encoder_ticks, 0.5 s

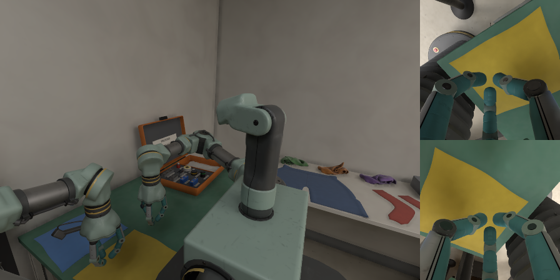R joints 102 29 -90 118 -114 110 54, 405 -88 140, 0 0 -100, -100 0 0, 11, tips 0 -13 147, 11 7 147, -12 7 147. L joints 110 29 -101 118 -105 97 56, 408 95 140, 0 0 -100, 100 -1 0, 12, tips 0 13 147, 12 -7 147, -13 -7 146. Torso joints 330. Base. Camera -46 337 622, 46 -84 -28, -87 -48 4
3204,2376,1025,3392,751,3298,2663,11,0,-13,147,11,7,147,-12,7,147,3300,2378,900,3393,854,3156,2689,12,0,13,147,12,-7,147,-13,-7,146,330,0,0,2048

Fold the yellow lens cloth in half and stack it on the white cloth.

3129,2379,985,3402,691,3248,2687,0,0,-5,147,3,1,146,-3,2,146,3222,2376,866,3403,791,3106,2734,0,0,4,147,5,-2,147,-5,-4,147,330,0,0,2048
